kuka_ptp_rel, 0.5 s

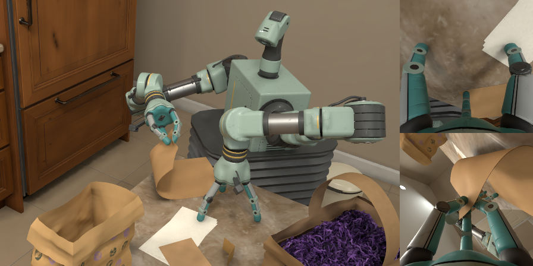R joints 68 5 -53 110 -119 61 52, 395 226 1010, -5 97 -24, -92 -14 -36, 0, tips 0 -5 147, 2 5 144, -7 6 147. L joints 12 123 -7 129 -89 91 23, 281 422 924, -1 3 -100, 94 34 0, 142, tips 0 82 147, 72 -41 147, -71 -42 146. Torso joints 196. Camera 708 1365 1711, -29 -82 -49, -96 27 11

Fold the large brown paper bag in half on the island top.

R: PTP_REL {A1 3.77, A2 2.38, A3 -6.85, A4 9.64, A5 -10.13, A6 1.34, A7 -3.87}
R: GRIP(46.9)
L: GRIP(133.7)
